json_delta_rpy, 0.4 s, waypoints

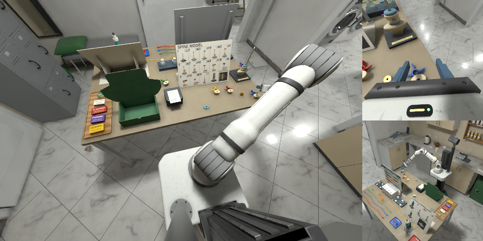R 496 -591 90, 75 -29 -60, -33 -94 5, 66. Base. Head -13 59. Camera -11 135 717, 50 -11 -86, -22 -98 0

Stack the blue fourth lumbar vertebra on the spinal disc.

{"arm": {"position": {"x": -37.8, "y": 27.4, "z": -24.8}, "rotation": {"roll": 2.0, "pitch": -2.6, "yaw": 6.7}}}
